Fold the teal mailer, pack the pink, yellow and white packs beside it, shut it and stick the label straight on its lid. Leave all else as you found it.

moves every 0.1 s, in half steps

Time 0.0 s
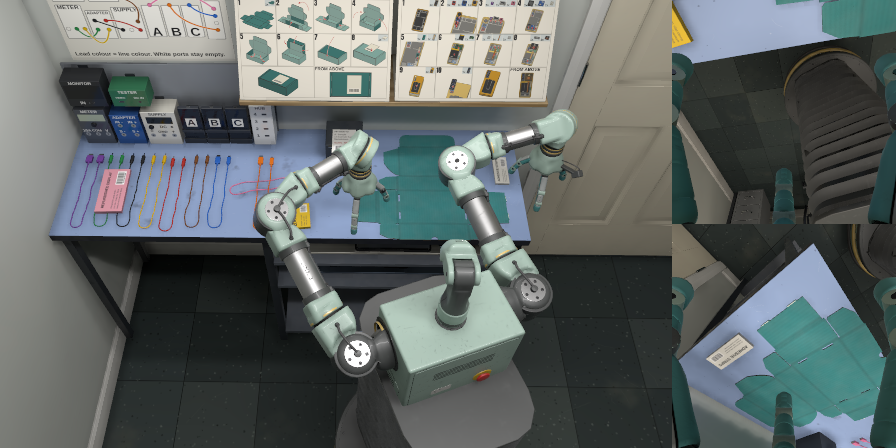C555 R633859536500600500406500467142t500418647i571541647m429541647e568815515 L506858518500600500594500533142t500582647i571459647m429459647e456802469

R499498497 L499498497
Rt500508503i497498502m503498502
Rt500537510i482491507m517490507
R499496497t500568507i463482510m536479510
Rt500589489i452477507m546473507
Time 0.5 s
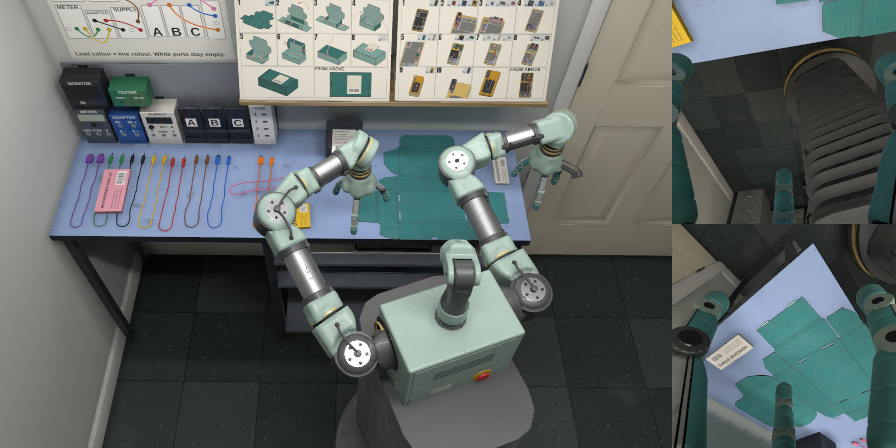C555 R633859536500600500406500467098t500455657i554533653m445532654e568815515 L506858518500600500594500533142t500582647i571459647m429459647e456802469

Rt500575476i457479501m541476502
Rt500543479i474487499m525485499
Ri493497499m508495499
Rt500505496i498499499m499500500
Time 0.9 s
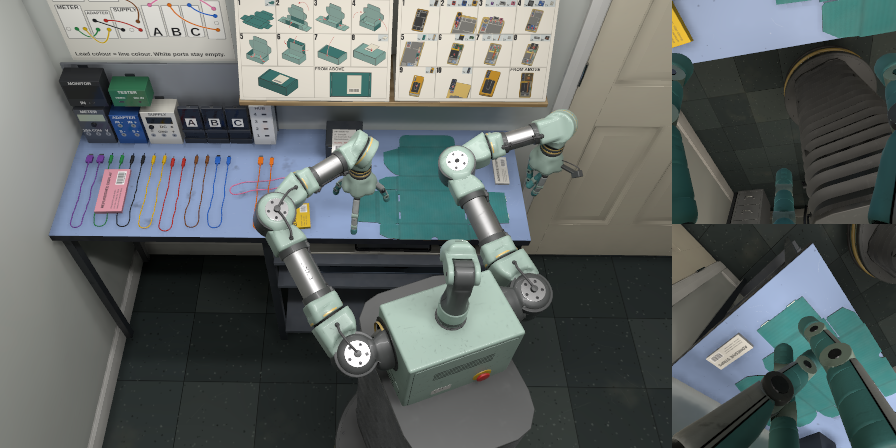C555 R633859536500600500406500467030t500528635i515514656m483509656e568815515 L506858518500600500594500533142t500582647i571459647m429459647e456802469

Rt500494504i497496492m506497492
Rt500481511i495493475m506497474
Rt500478511i501496459m503499458
Rt500477510i506501465m493504463
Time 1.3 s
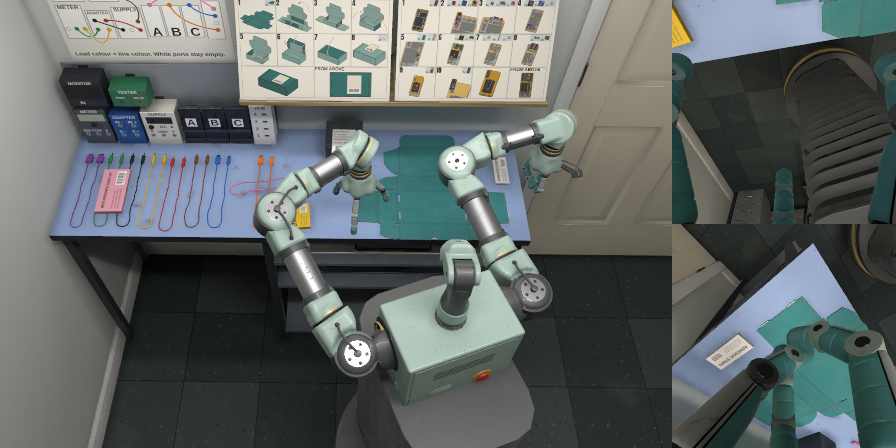C555 R633859536500600500406500467014t500520638i512505633m489504633e568815515 L506858518500600500594500533142t500582647i571459647m429459647e456802469

Rt500481508i504504476
Ri503503492m498504492
Rt500497500i502502497m498502497
Ri501501498
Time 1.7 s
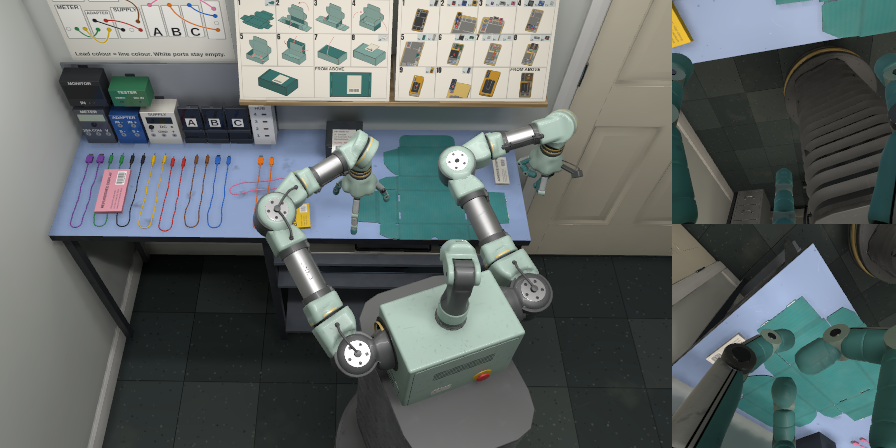C555 R633859536500600500406500467009t500501647i516509610m484510610e568815515 L506858518500600500594500533142t500582647i571459647m429459647e456802469

hold
R506496497500500496500m500500499
R517492493499500490500
R530486491497500485500e501508503
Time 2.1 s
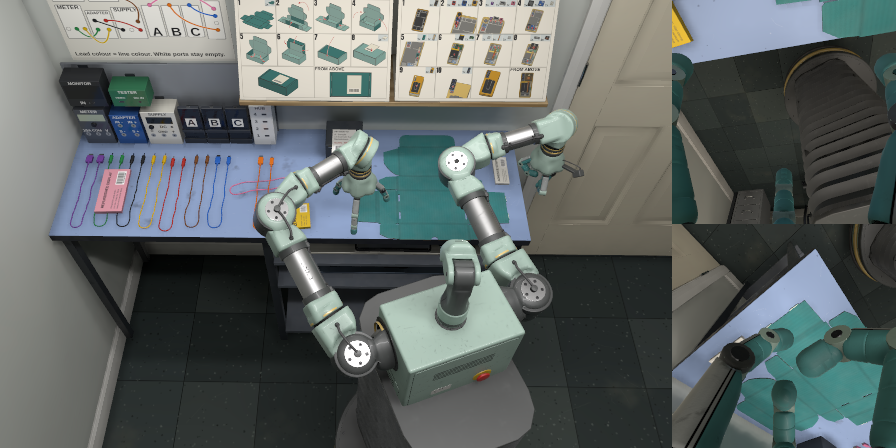C555 R634858536502600500406502467009t500500647i516510609m483510608e568816515 L506858518500600500594500533142t500582647i571459647m429459647e456802469

R542480489496500478500e504502502
R556472489496500470500e504504502
R568464487495502463500e503512504
R577454487496502457500e506512506
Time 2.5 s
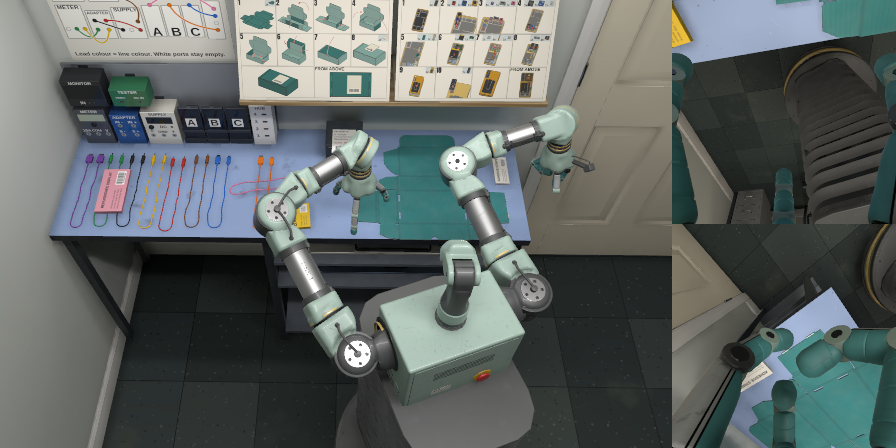C555 R646853534522597496408519467009t500500647i516510609m483510608e569816516 L506858518500600500594500533142t500582647i571459647m429459647e456802469

R586440487495504450500e506514506
R594426489496504444500e506514506
R598410491497504437500e506516506
R599392494500504432500e506516506
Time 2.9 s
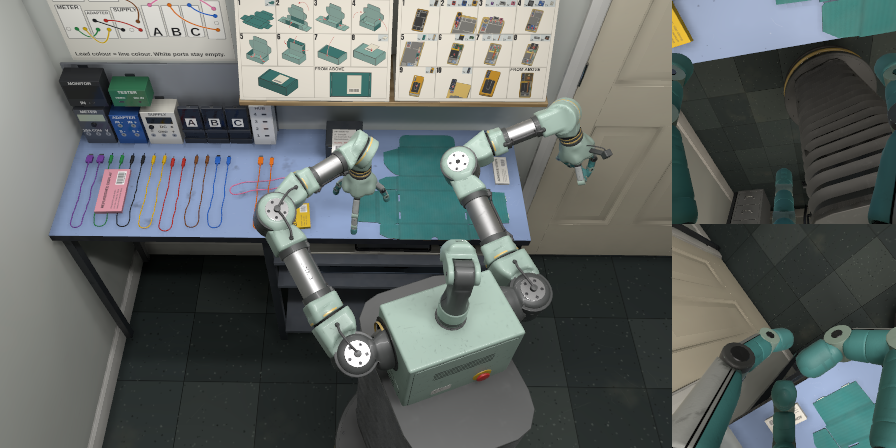C555 R664839532554584493419549468009t500500647i516510609m483510608e571817517 L506858518500600500594500533142t500582647i571459647m429459647e456802469

R593376496503502427500e508518506
R584358500505502423500e508518506
R573344503507500420500e503524506
R557330508510500419500e510520507
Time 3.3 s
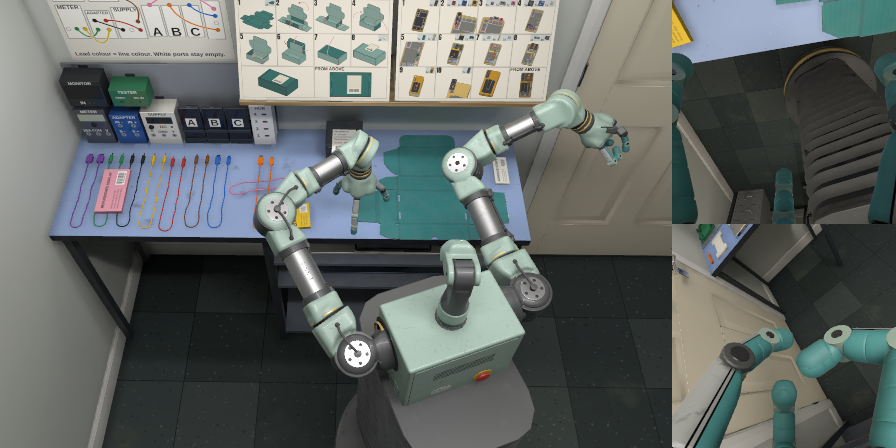C555 R680813533586550494450582471009t500500647i516510609m483510608e573819517 L506858518500600500594500533142t500582647i571459647m429459647e456802469

R539322512511498417500e510520507
R519316515512496418500e506522506
R497316519512492418500e508522506
R478320520513490421500e506524506
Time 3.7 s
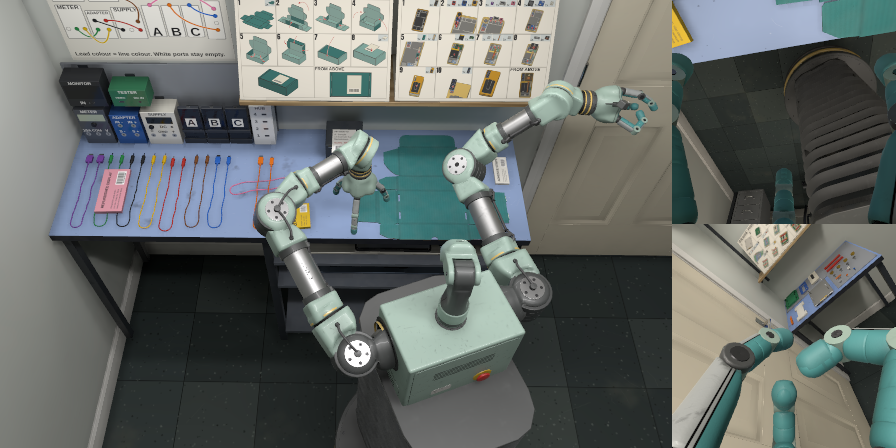C555 R684783536600510498490597476009t500500647i516510609m483510608e574821518 L506858518500600500594500533142t500582647i571459647m429459647e456802469

R460330519512488423500e508524506
R446342521512486427500e506524506
R434356521509486432500e506524506
R428374520508486438500e511520506
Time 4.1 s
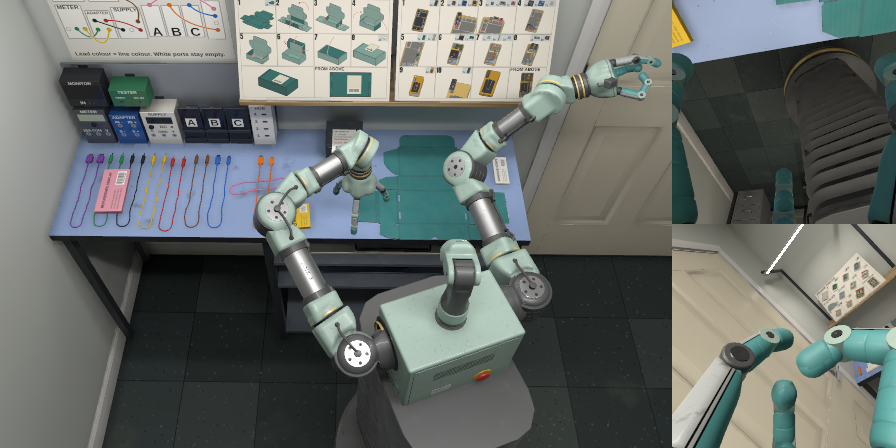C555 R674750541592461505540591485009t500500647i516510609m483510608e575823519 L506858518500600500594500533142t500582647i571459647m429459647e456801469

R427392518507486445500
R430410517505486453500
R436426513503488461500
R447442510502490467500
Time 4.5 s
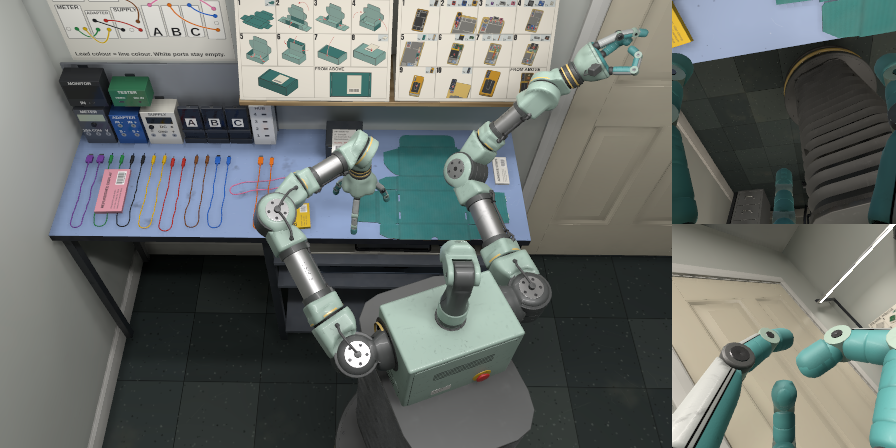C555 R661734545577437511564576492009t500500647i516510609m483510608e576825520 L506858518500600500594500533142t500582647i571459647m429459647e456802469

R459460505502492476500
R471472503502494483500
hold
hold
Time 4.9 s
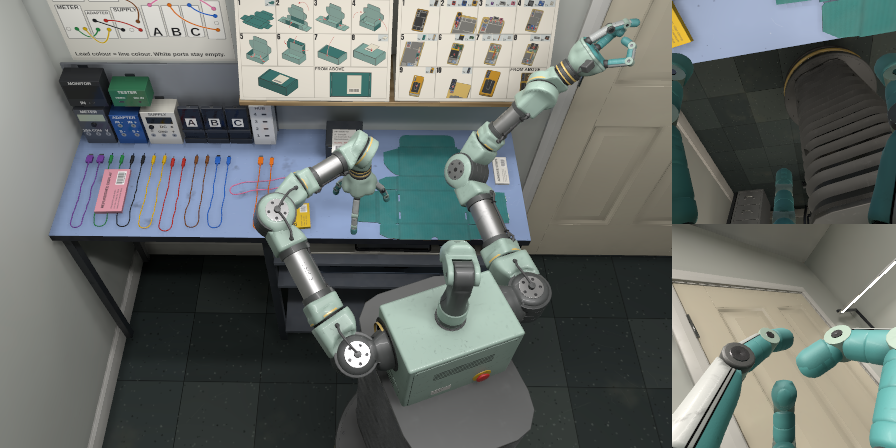C555 R657730546570429512572570494009t500500647i516510609m483510608e577826520 L506858518500600500594500533142t500582647i571459647m429459647e456802469

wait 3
R499496493
R499494490
hold
hold
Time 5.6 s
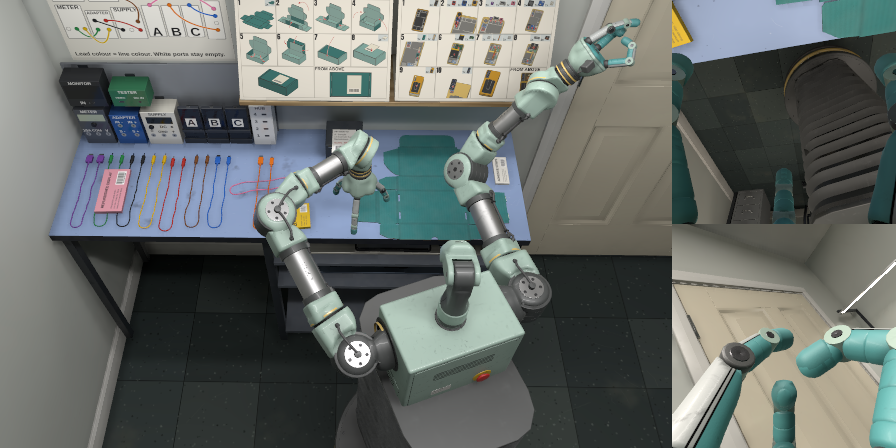C555 R656729546570429512572570495009t500500647i516510609m483510608e576825520 L506858518500600500594500533142t500582647i571459647m429459647e456802469

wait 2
R501496494
R501496489499502497500
R502492483499504493500
R502490476500508487500
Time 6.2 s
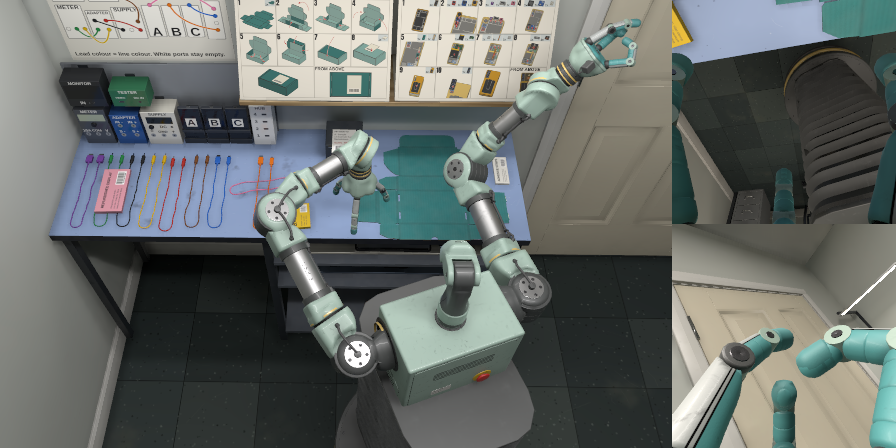C555 R657729545569428512573568494009t500500647i516510609m483510608e576825520 L506858518500600500594500533142t500582647i571459647m429459647e456802469

R500486470503512481500
R496482466503514474500
R489478462502516467500
R475476457501518460500
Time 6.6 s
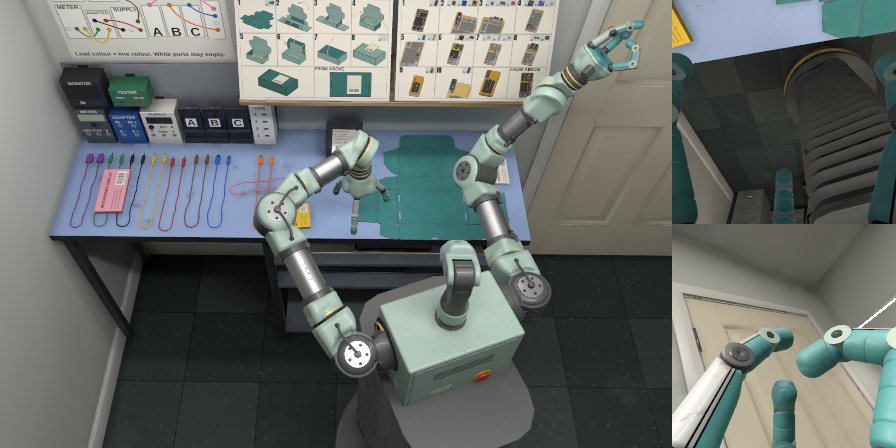C555 R656726539558419506581557488009t500500647i516510609m483510608e585831522 L506858518500600500594500533142t500582647i571459647m429459647e456802469

R457476457499520452500
R437480461498520444500
R415486468495520438500
R392498481490518431500e631576489
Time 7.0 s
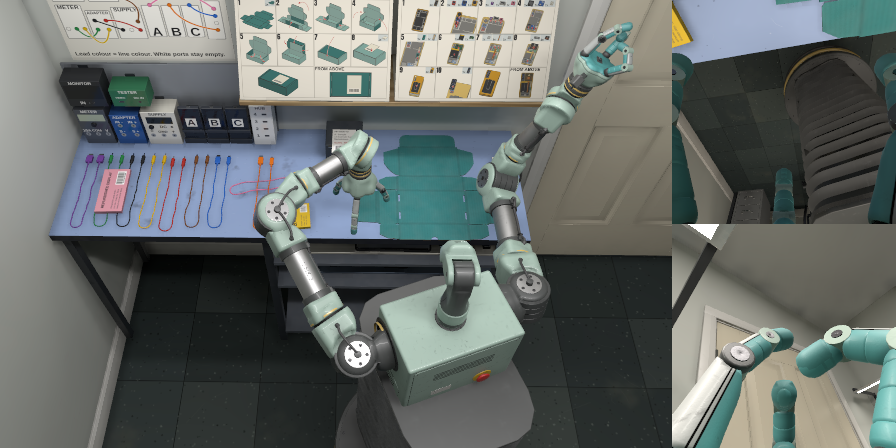C555 R645722533530405502593529476009t500500647i516510609m483510608e603843524 L506858518500600500594500533142t500582647i571459647m429459647e456802469

R371514494485516426500e632570478
R349536510482514420500e643566466
R337566524477512415500
R330598538470510411500
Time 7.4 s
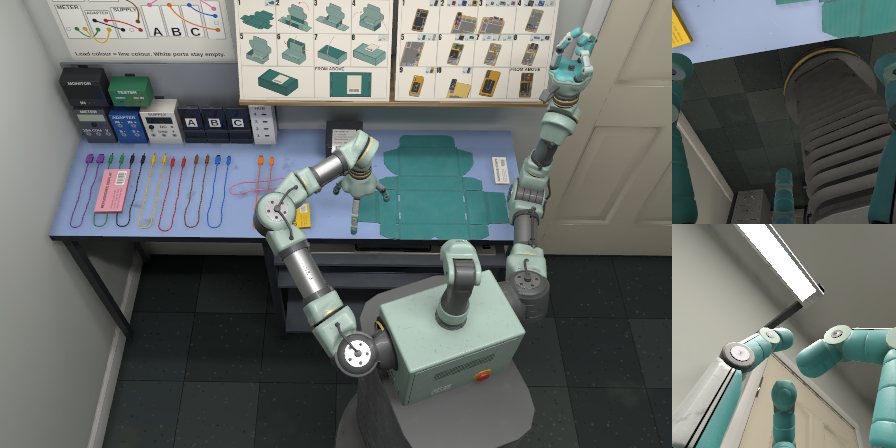C555 R619728536484402512592481467009t500500647i516510609m483510608e625855519 L506858518500600500594500533142t500582647i571459647m429459647e456802469

R331632548467508410500e650536433
R338664552462506409500e644522426
R356694552457502411500e636508421
R378718546453500414500e623494419
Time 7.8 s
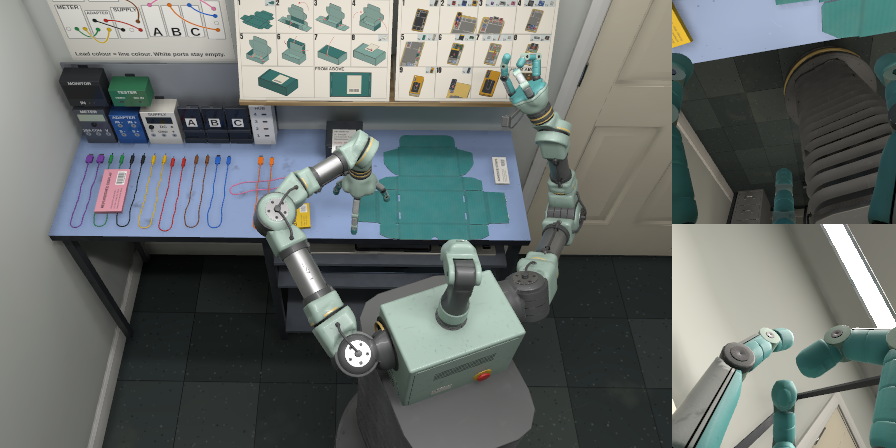C555 R592752545442424531570435472009t500500647i516510609m483510608e651860507 L506858518500600500594500533142t500582647i571459647m429459647e456802469

R403734536450500416500e612482419
R431742522450498421500e600472420
R459742505448498427500e586464424
R481732490449498434500
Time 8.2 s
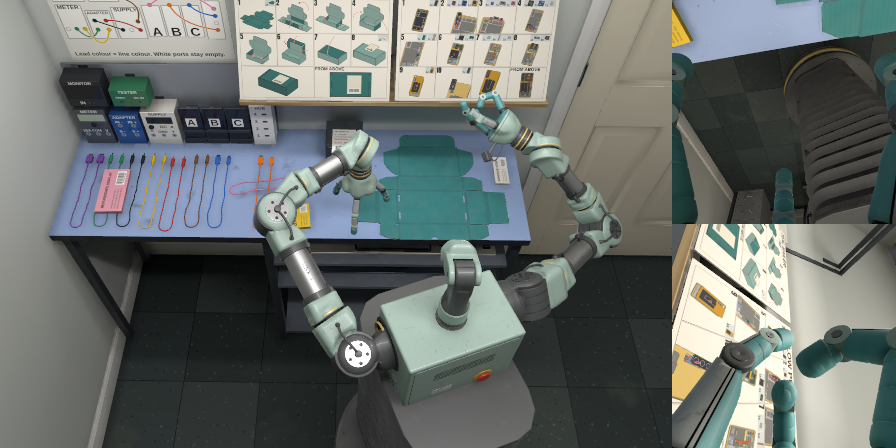C555 R575796552415473546529404498009t500500647i516510609m483510608e670857492 L506858518500600500594500533142t500582647i571459647m429459647e456802469

R500714475451498439500
R514692466454498446500
R524664460459498453500
R529638459464498460500
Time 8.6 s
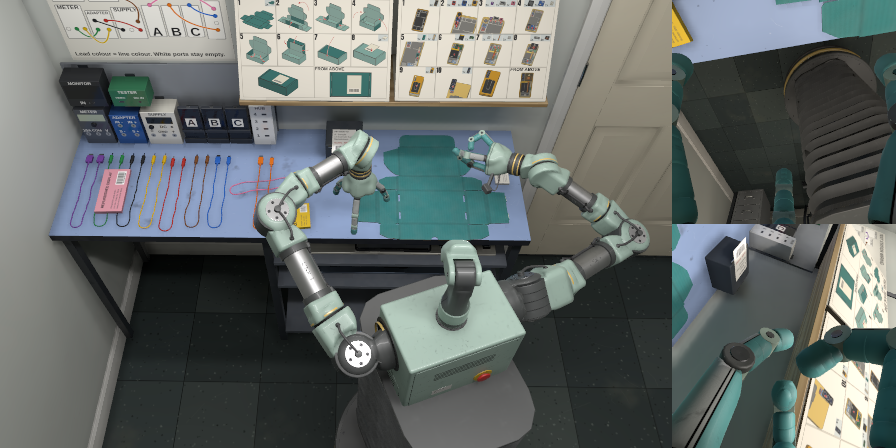C555 R576840547414523546490405530009t500500647i516510609m483510608e680849481 L506858518500600500594500533142t500582647i571459647m429459647e456802469

R528608461471498469500
R522580467478498477500
R516552475485498485500
R509526484491500491500
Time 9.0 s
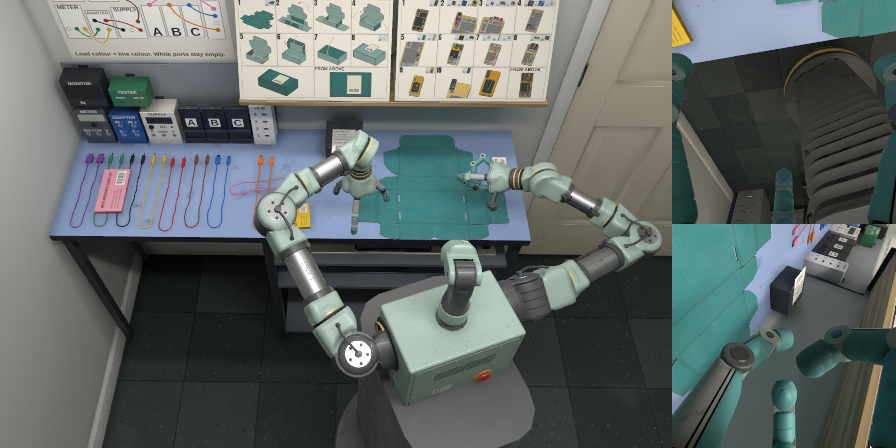C555 R581857541419543540476414544009t500500647i516510609m483510608e683844476 L506858518500600500594500533142t500582647i571459647m429459647e456802469

hold
hold
hold
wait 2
R498496499
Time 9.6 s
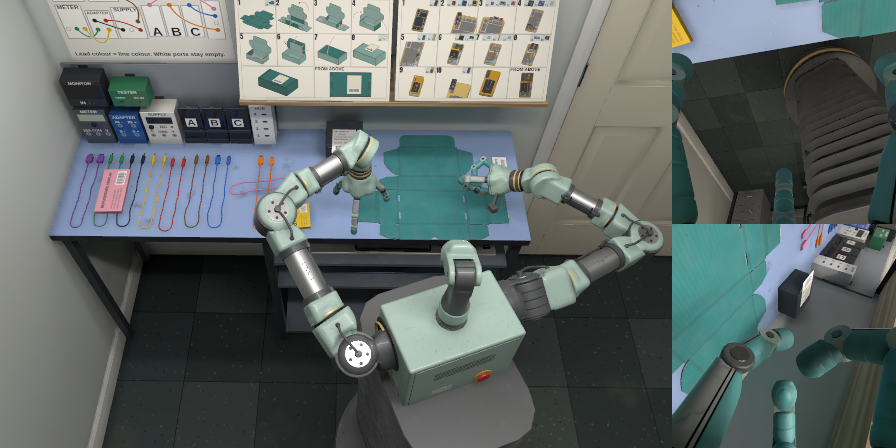C555 R581859541420545539474415546009t500500647i516510609m483510608e684843476 L506858518500600500594500533142t500582647i571459647m429459647e456802469

hold
R498496499
hold
hold
R499492497e498496504 L499492497
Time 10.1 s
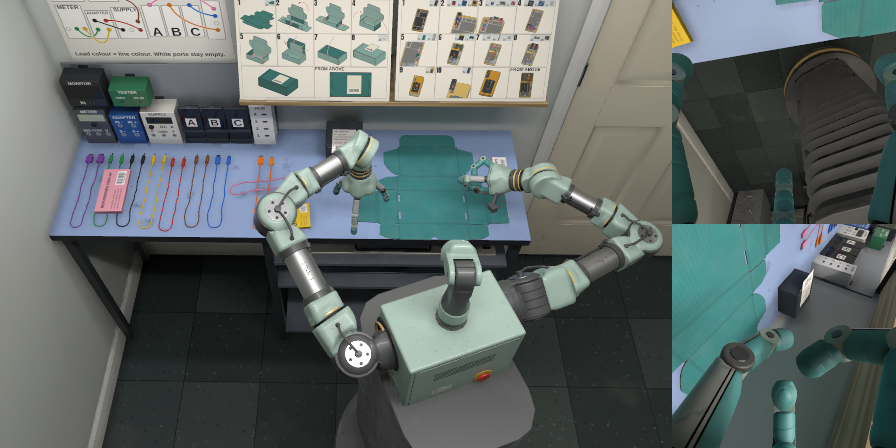C555 R581859541420545539474415545009t500500647i516510609m483510608e683844476 L506858518500600500594500533142t500582647i571459647m429459647e456802469

R499480497e498484504 L499480497e503484504
R499462497e498468504 L499462497e503468504
R499452497e497460505 L499452497e503456504
R499456497e497462505 L497456496e501460503
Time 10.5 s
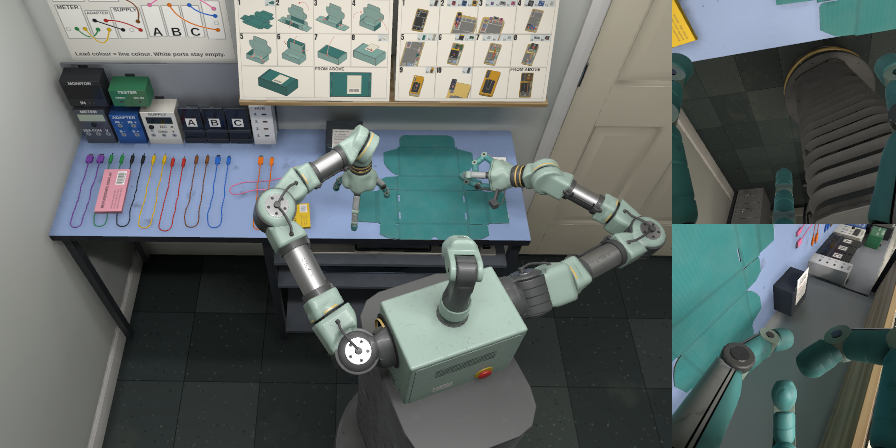C555 R581853541420545539474415545009t500500647i516510609m483510608e683838476 L507852518500600500594500533142t500582647i571459647m429459647e456797469

R499470497e497476505 L497472496e503474504
hold
hold
hold
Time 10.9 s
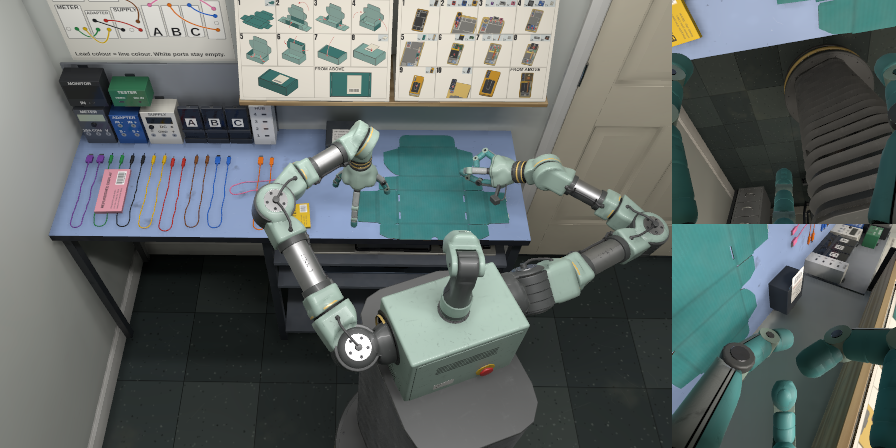C555 R581850541420545539474415545009t500500647i516510609m483510608e683835476 L506849518500600500594500533142t500582647i571459647m429459647e455793469

hold
hold
B500499499
B499493493
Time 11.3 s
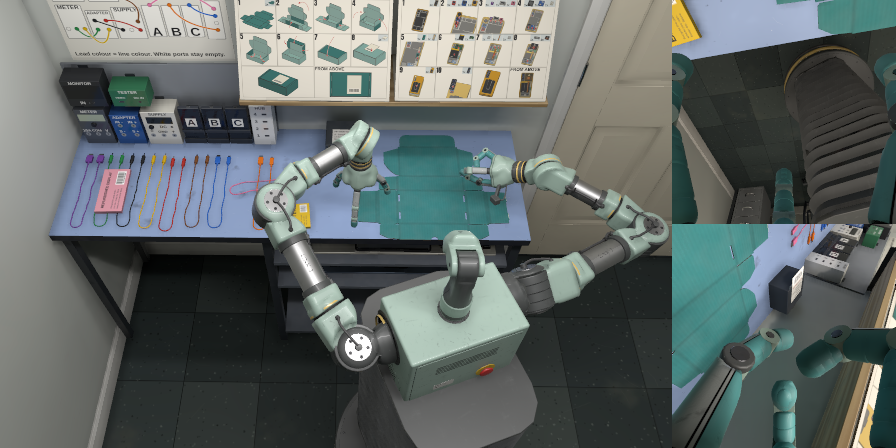C555 R581850541420545540474415545009t500500647i516510609m483510608e684835476 L507849518500600500594500533142t500582647i571459647m429459647e456793469

B497481482
B495469469
B493458458
B491449450
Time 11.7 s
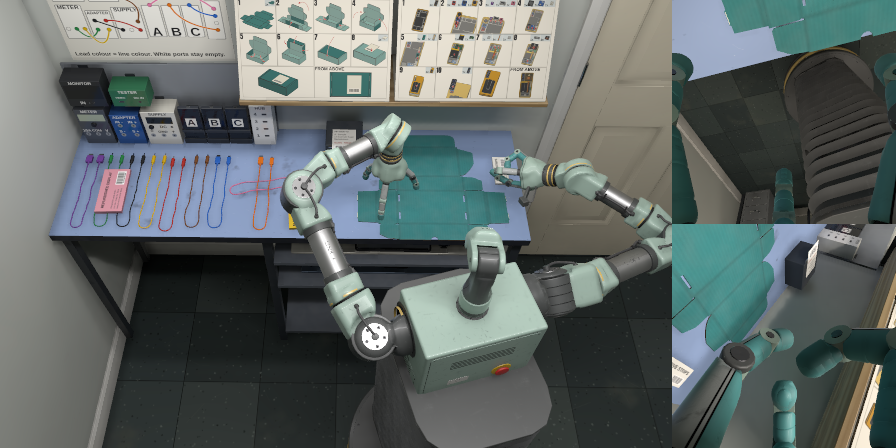C555 R602850541424546546478415547009t500500647i516510609m483510608e700834467 L526849523500600500597500526142t500582647i571459647m429459647e473793479

B490444446
B490443444
B490444445
B490449449
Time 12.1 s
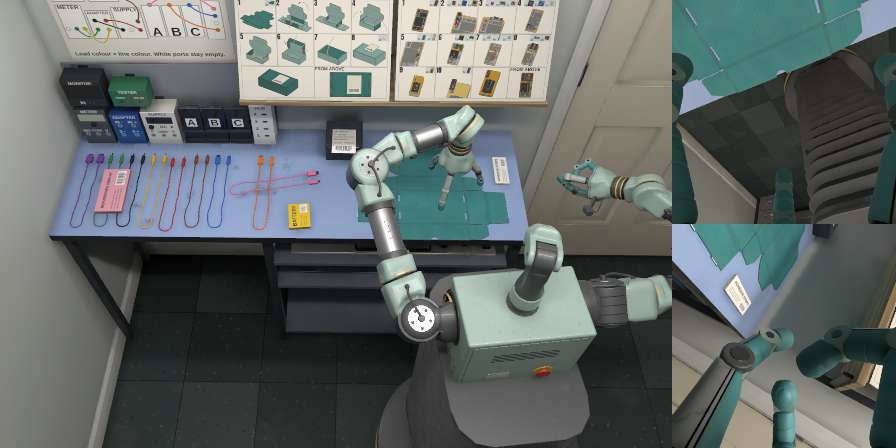C555 R654850533433545558487415551009t500500647i516510609m483510608e732834446 L575849530500600500600500508142t500582647i571459647m429459647e509793494

B492456456
B494466466
L492498498 B497477478
B499490490
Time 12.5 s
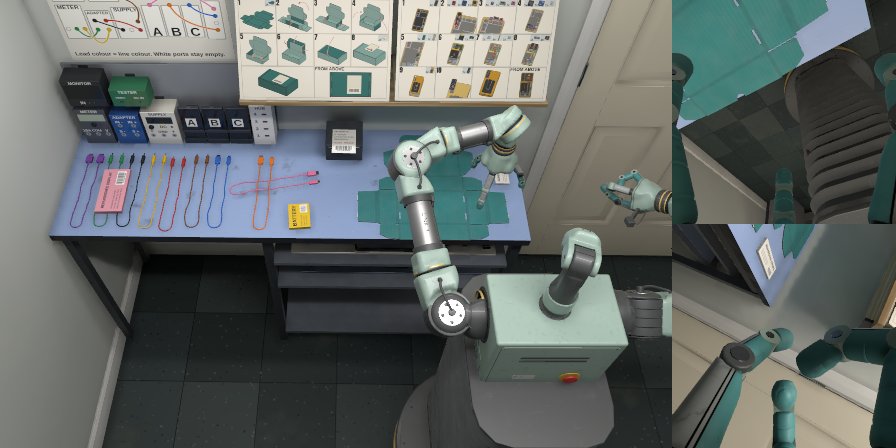C555 R677850526438545564491415551009t500500647i516510609m483510608e750835431 L598849529499600500600501500142t500582647i571459647m429459647e532793500

hold
hold
hold
hold
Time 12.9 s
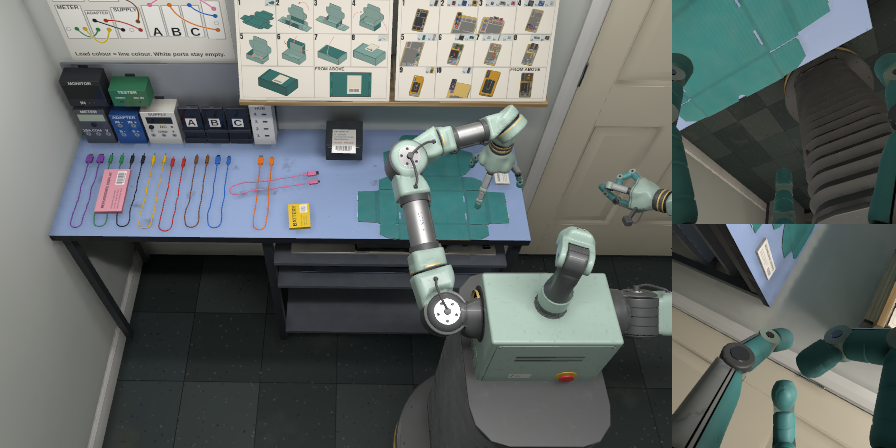C555 R676850526438545564491415552009t500500647i516510609m483510608e751835430 L598849530500600500600500499142t500582647i571459647m429459647e533793501

hold
hold
hold
hold
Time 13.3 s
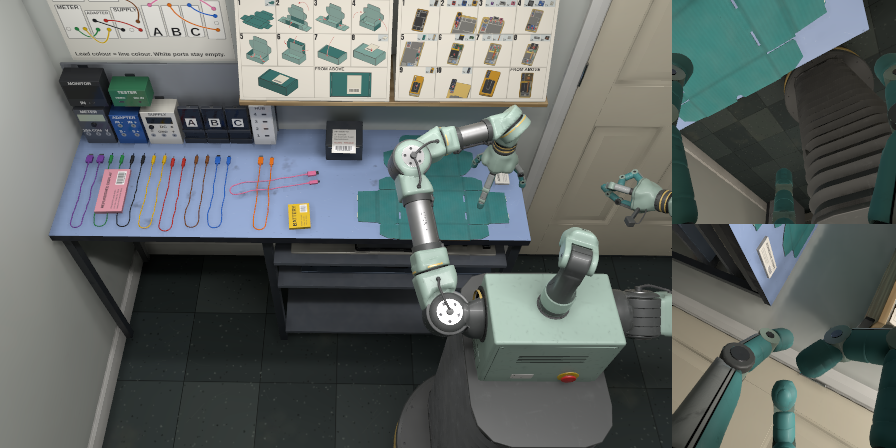C555 R677850526438545564491415552009t500500647i516510609m483510608e751835430 L599849529500600500600500499142t500582647i571459647m429459647e534793501

hold
hold
hold
L513516518510472499500t500496500i496502500m504502500
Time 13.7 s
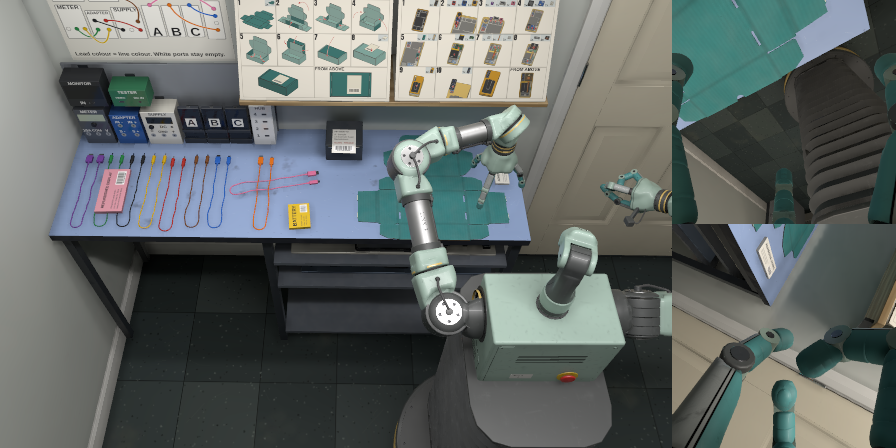C555 R677850526438545564491415551009t500500647i516510609m483510608e751835430 L599849529500600500600500500142t500582647i571459647m429459647e534793501

L525534538518442496500t500488500i489506500m511506500
L535550553525422495500t500488500i490506500m510506500
L538550557526418494500t500491500i491506500m509506500
L538552557526418489500t500494500i491506500m509506500
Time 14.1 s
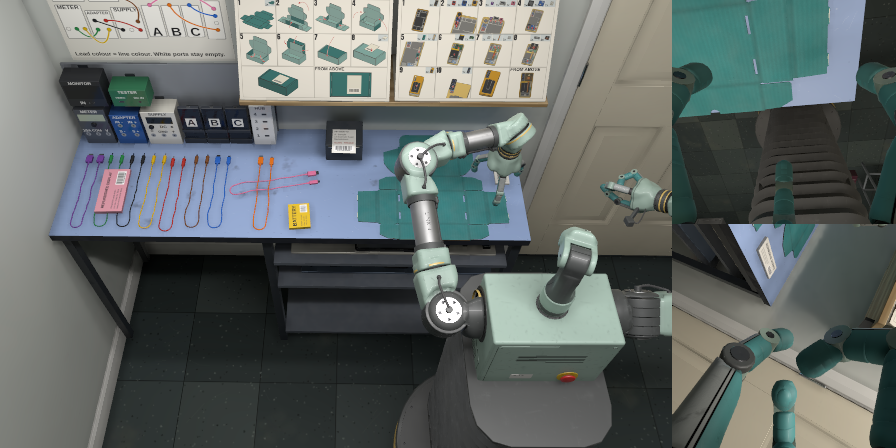C555 R677850526438545564491415552009t500500647i516510609m483510608e751835430 L605858540499599514589494544119t500568647i558467647m442467647e539799504

L538550557528418486500t500495500i490505500m510505500
L538552557528420481500t500495500i490505500m510505500
L537552558528422477500t500493500i490505500m510505500
L537552558527422471500t500492500i490506500m510506500
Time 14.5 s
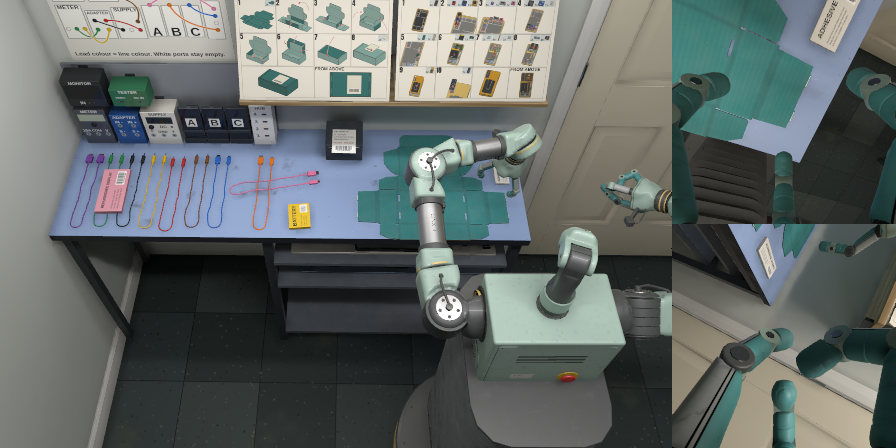C555 R677850526438545564491415552009t500500647i516510609m483510608e751835430 L612868551500595531556475579095t500560647i546473647m454473647e546808507

L539552559526422469500t500492500i490506500m510506500
L539554559525424466500t500492500i490506500m510506500e542580511
L539554559525430466500t500492500i496503500m504503500
L530552559518452475500t500491500i496503500m504503500
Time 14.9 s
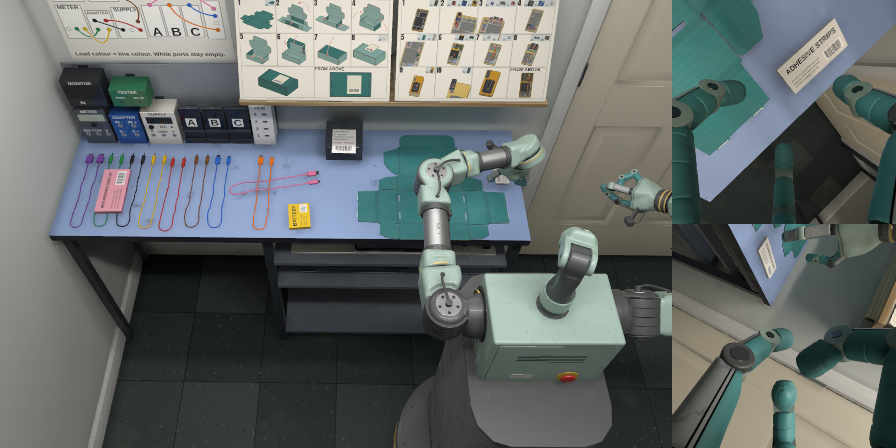C555 R677850526438545564491415552009t500500647i516510609m483510608e751835430 L620878563501589545509455589074t500550647i537479647m463479647e553821509

L521546559t500489500
L513544559t500497499i493504498m507504498
L511542560503500499500t500487497i480511494m520511494
L508538557t500496499i497502499m503502499
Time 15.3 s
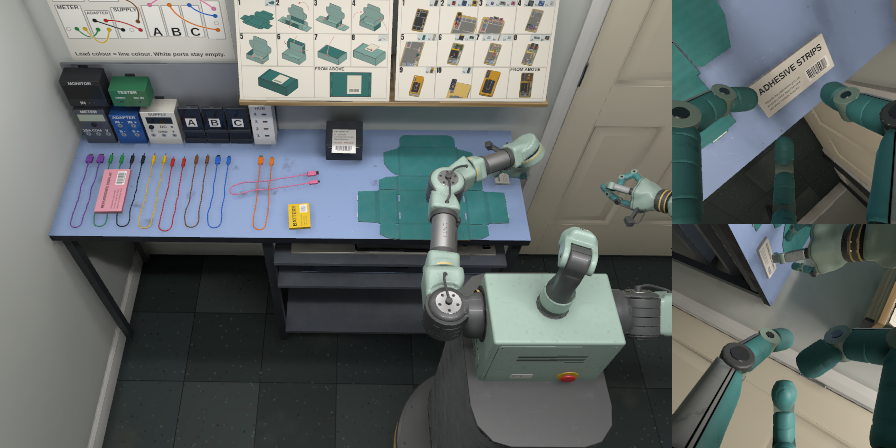C555 R677850526438545564491415552009t500500647i516510609m483510608e751835430 L623886574501589547502453588046t500538645i524486644m476486644e561829509

L505528555t500499501i506496502m494496502
L501522553
L498518546
L497512530
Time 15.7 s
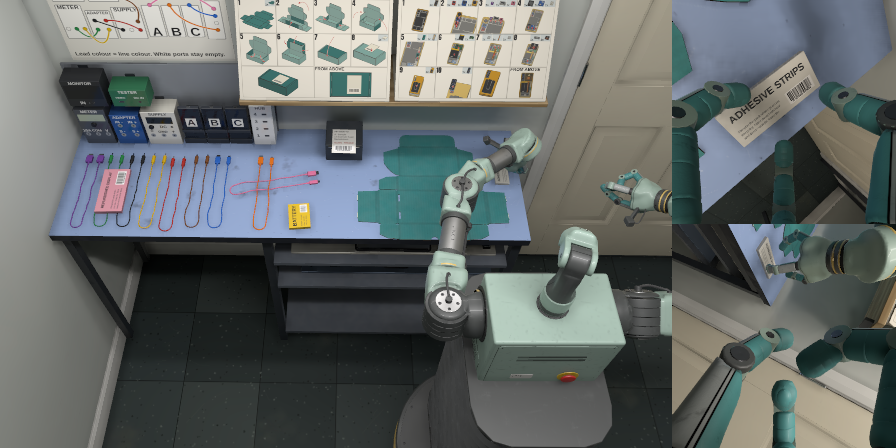C555 R677850526438545564491415552009t500500647i516510609m483510608e751835430 L623891583501588547502453588062t500540647i533481647m467481647e571834507

hold
hold
hold
hold
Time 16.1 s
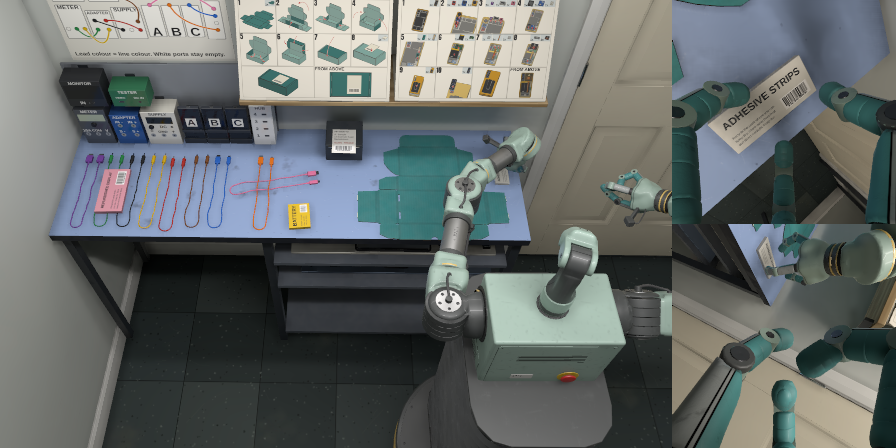C555 R677850526438545564491415551009t500500647i516510609m483510608e751835430 L623892585501588547503453588063t500540647i534480647m466480647e573834507

hold
L496496495
L495494493
hold
L496494495
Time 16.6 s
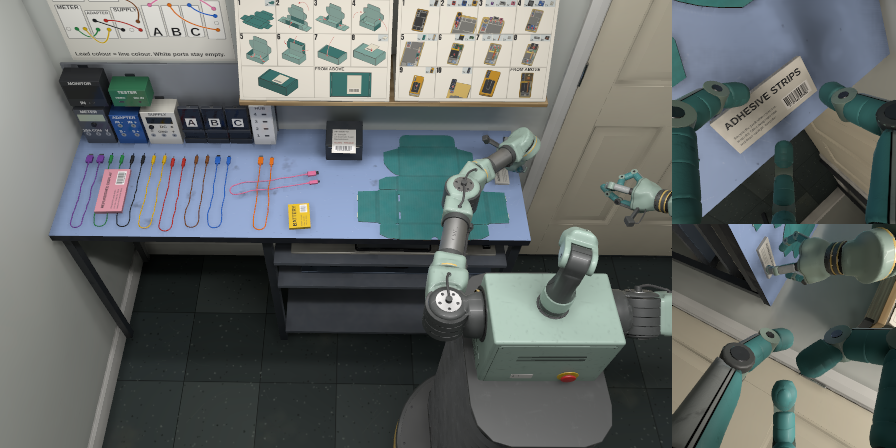C555 R677850526438545564491415552009t500500647i516510609m483510608e751835430 L623891584501588547503453588063t500540647i534480647m466480647e572834507

hold
hold
L500498496i501500500
L499512497t500502500i503499500m497499500
L498530499500502500500
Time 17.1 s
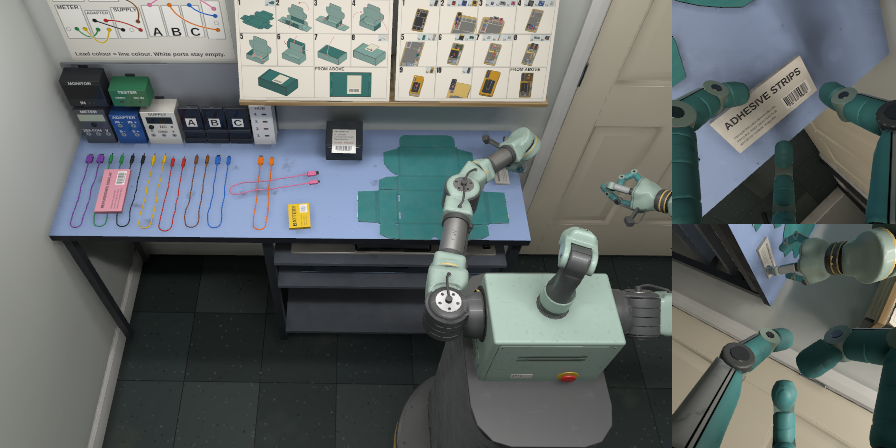C555 R677850526438545564491415552009t500500647i516510609m483510608e751835430 L623892585501588547503453588064t500540647i535480647m466480647e572834507

L496538500m498499500
L496534498
L496520498
hold
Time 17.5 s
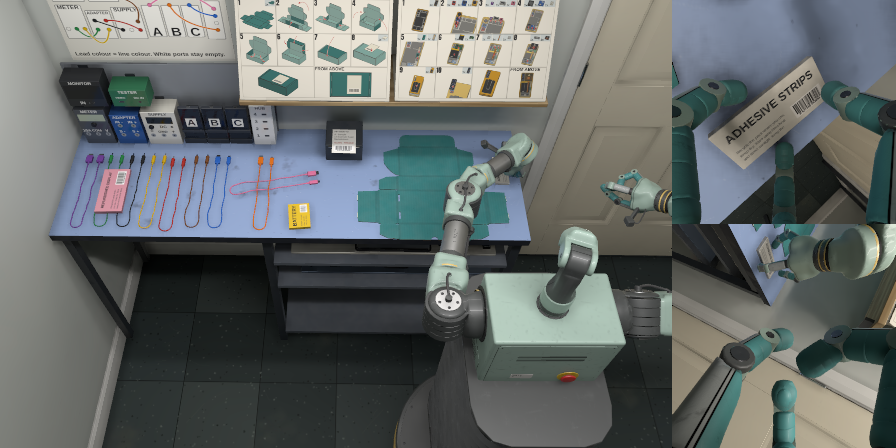C555 R677850526438545564491415552009t500500647i516510609m483510608e751835430 L623898585502588547503453588067t500542647i537480647m464480646e573838506

Li500499500
Li500498500m499498500
Lm499497500
Lt500495500i496500501m504500501
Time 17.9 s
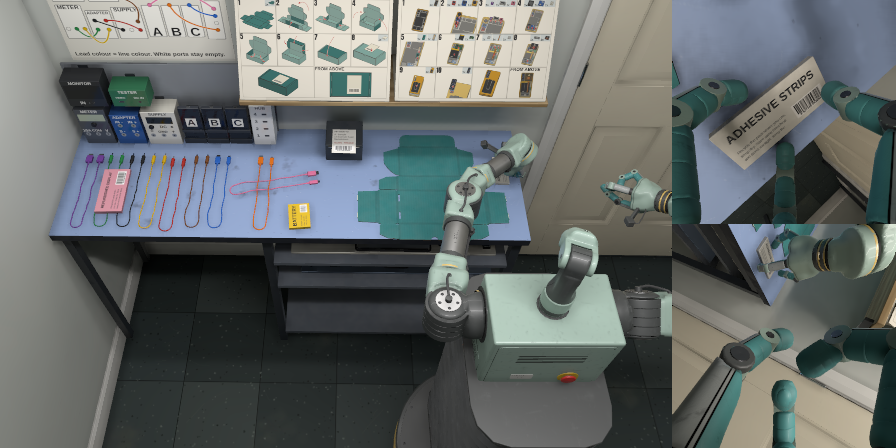C555 R677850526438545564491415551009t500500647i516510609m483510608e751835430 L623898585502588547503453588067t500542647i536481646m464481646e574838506

Lt500488500i489504501m510504501
Lt500488500
Lt500487500i489505500m511505500
Lt500497500i497500500m503500500
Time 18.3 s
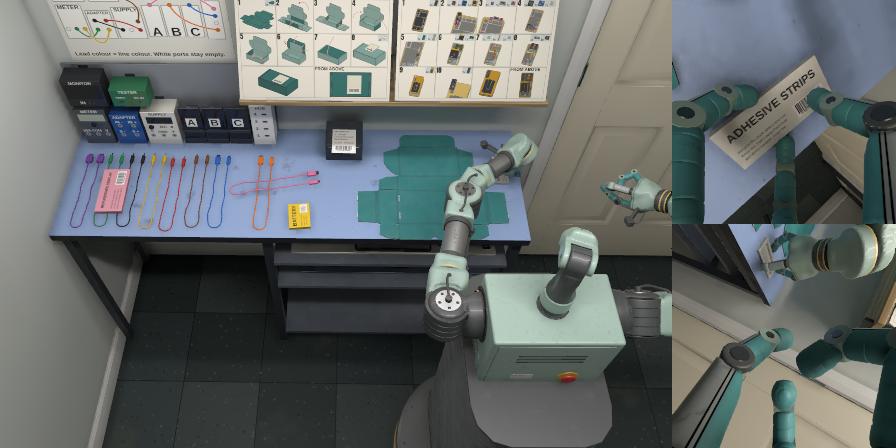C555 R677850526438545564491415551009t500500647i516510609m483510608e751835430 L623898585502588547503453588046t500528647i529485647m471485647e574838506

Lt500499499i494502498m506501498
Lt500497497i489504496m510504496
Lt500492496i485507494m515506494
L497498496
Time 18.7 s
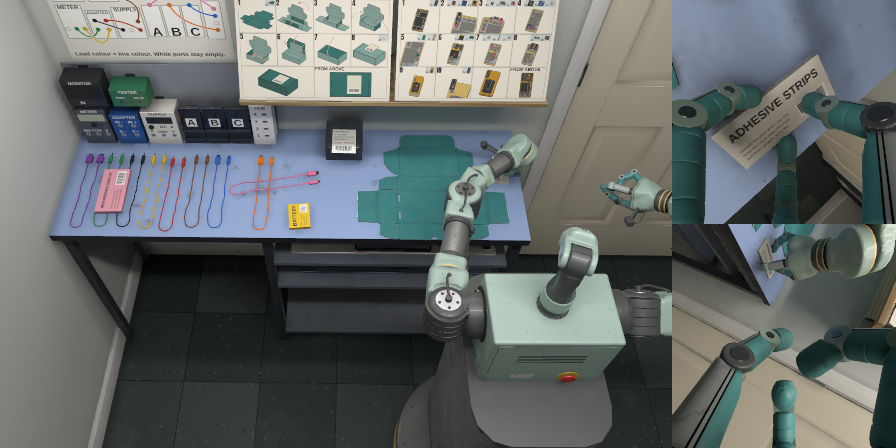C555 R677850526438545564491415552009t500500647i516510609m483510608e751835430 L623899585501588547503453588040t500523644i528488646m472488646e574839506

hold
Lt500499500
Lm514503496
hold
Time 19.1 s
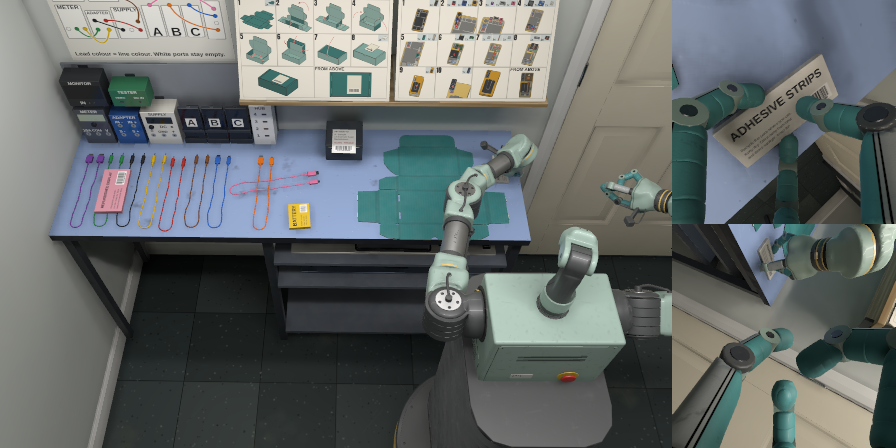C555 R677850526438545564491415551009t500500647i516510609m483510608e751835430 L623899585501588547503453588036t500519643i528490646m472489645e574839506

hold
hold
hold
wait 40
L498496495
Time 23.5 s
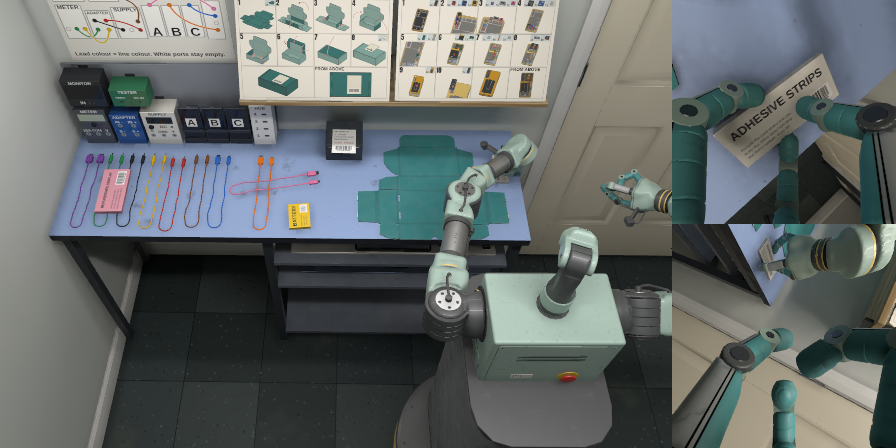C555 R677850526438545564491415552009t500500647i516510609m483510608e751835430 L623899585501588547503453588036t500519643i528490646m472489645e574839506

L509496487
L522498480
L538498468
L544498460
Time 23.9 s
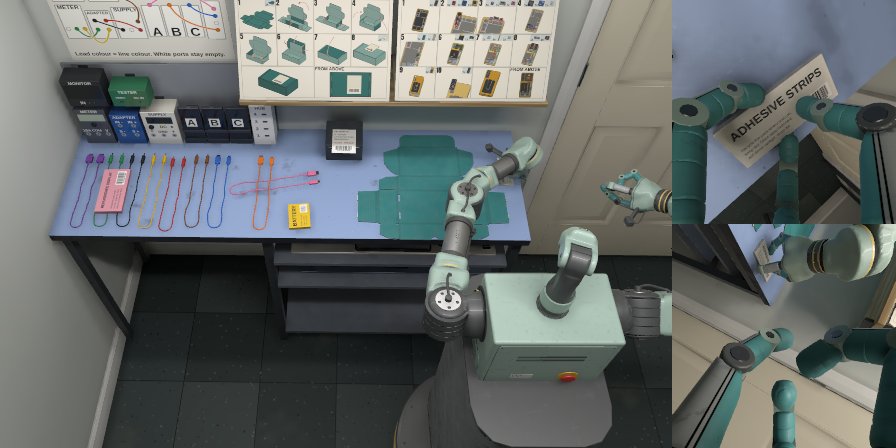C555 R677850526438545564491415551009t500500647i516510609m483510608e751835430 L628899581502588547503453588036t500519643i528490646m472489645e575839506

L539496448
L528494440
L515496426e468486508
L506498417e463482510
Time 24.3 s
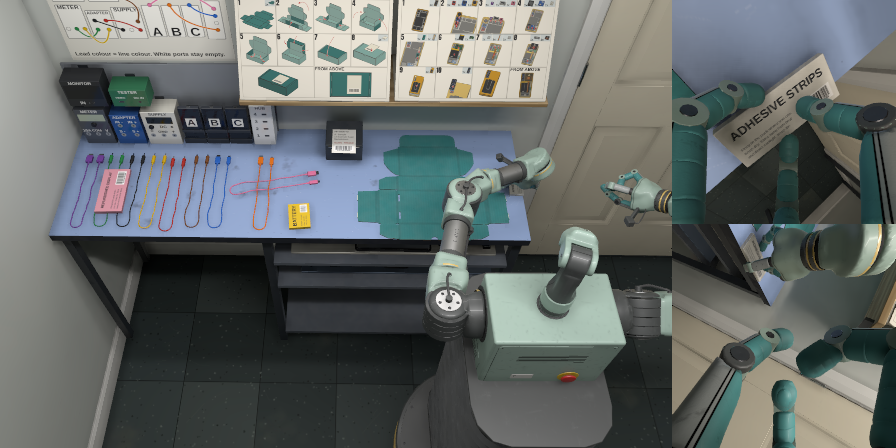C555 R677850526438545564491415552009t500500647i516510609m483510608e751835430 L633899571502588548503452588036t500519643i528490646m472489645e573837506

L499500409
L497498405e468478508
L495498404e474472506
L497496405
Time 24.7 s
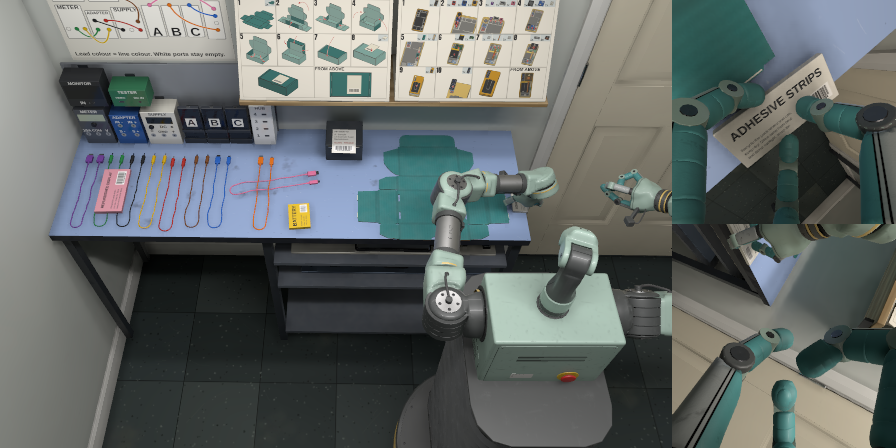C555 R677850526438545564491415551009t500500647i516510609m483510608e751834430 L633899554502588548503452588036t500519643i528490646m472489645e566833508

L497498405
L496496407
L492498414
L491498420e502474501
